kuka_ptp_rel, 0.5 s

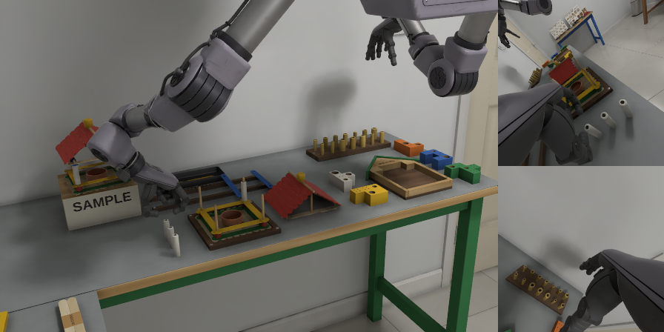R joints 14 -3 117 -3 -94 -1, 511 -259 317, 0 0 -100, 100 0 0, 96, tips 15 -12 123, 26 105 124, 5 106 125, -16 106 122, -40 102 103. L joints -3 44 68 83 -85 -114, 287 505 66, 0 0 -100, 1 100 0, 18, tips 15 -23 108, 23 -69 109, 5 -44 74, -11 -40 66, -27 -38 60. Torso joints 638. Base. Camera -826 727 628, 86 -34 -37, -39 -92 -5

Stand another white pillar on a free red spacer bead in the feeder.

R: PTP_REL {A1 0.03, A2 0.13, A3 0.00, A4 0.09, A5 -0.03, A6 0.04}
L: PTP_REL {A1 2.42, A2 -2.26, A3 -4.71, A4 -2.29, A5 0.13, A6 -2.65}
L: GRIP(13.2)
L: SET_thumb({thumb_x 0.1, thumb_y -3.3, thumb_z 0.0})
L: SET_index({index_x -0.3, index_y 3.6, index_z -0.1})
